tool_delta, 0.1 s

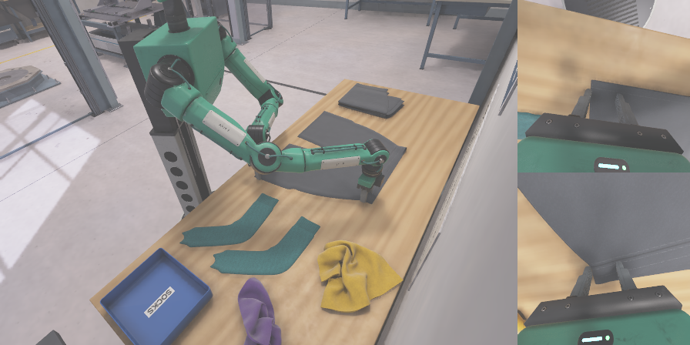R 331 832 752, 1 100 0, 62 -1 78, 46. L -69 832 922, 1 100 0, 62 -1 79, 46. Base. Camera 1646, -7 67 74, 99 10 0

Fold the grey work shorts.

R501501504500501500493 L500501504501500500493 B500500500
